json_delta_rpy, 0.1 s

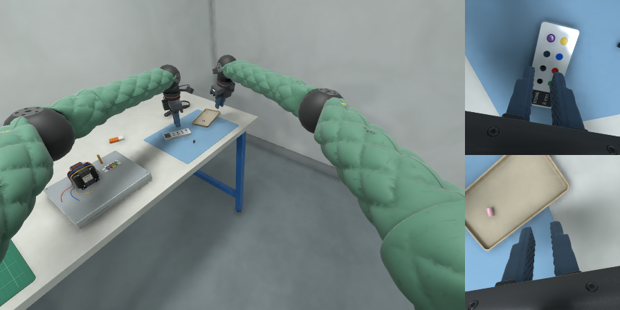R 1141 -182 83, 26 15 -95, 53 -85 1, 19. L 1051 28 62, 0 0 -100, -98 -22 0, 19. Camera 153 -20 582, 75 -17 -63, -22 -97 0

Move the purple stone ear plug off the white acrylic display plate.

{"right": {"position": {"x": -0.1, "y": -0.5, "z": 0.4}, "rotation": {"roll": 0.2, "pitch": 0.2, "yaw": 0.0}}, "left": {"position": {"x": 0.5, "y": -1.0, "z": -0.4}}}
